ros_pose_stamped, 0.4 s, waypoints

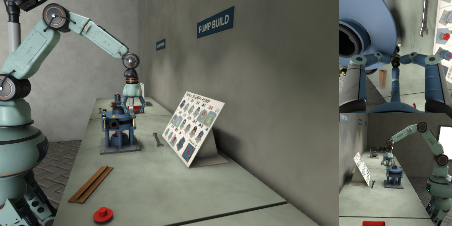R 518 -98 1027, 0 1 -100, 72 -69 0, 22, tips 0 -19 133, 17 10 133, -16 10 133. Base. Camera 412 -1108 1258, 27 94 -22, 96 -27 1
pose: {position: {x: 0.5181, y: -0.0980, z: 1.0270}, orientation: {x: -0.919, y: -0.393, z: -0.004, w: 0.002}}
gripper: {position: 0.0222}
thumb: {thumb_x: 0.0000, thumb_y: -0.0191, thumb_z: 0.1327}
index: {index_x: 0.0165, index_y: 0.0097, index_z: 0.1325}
middle: {middle_x: -0.0164, middle_y: 0.0097, middle_z: 0.1326}
base: {forward: 0.0000, left: 0.0000, turn_left: 0.000}

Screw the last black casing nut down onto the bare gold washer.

pose: {position: {x: 0.5182, y: -0.0980, z: 1.0280}, orientation: {x: -0.648, y: -0.762, z: -0.005, w: 0.000}}
gripper: {position: 0.0223}
thumb: {thumb_x: 0.0000, thumb_y: -0.0187, thumb_z: 0.1321}
index: {index_x: 0.0163, index_y: 0.0098, index_z: 0.1321}
middle: {middle_x: -0.0161, middle_y: 0.0095, middle_z: 0.1322}
base: {forward: 0.0000, left: 0.0002, turn_left: 0.000}
